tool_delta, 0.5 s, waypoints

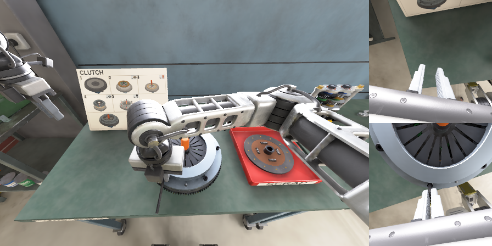R -58 350 139, 0 100 -1, 100 0 -10, 5. L -419 261 299, 0 100 0, 94 -1 -35, 24. Base. Head 0 45. Camera 493, 0 71 71, 100 0 0

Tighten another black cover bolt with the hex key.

R501498492501500527495 L500500500 B500500500
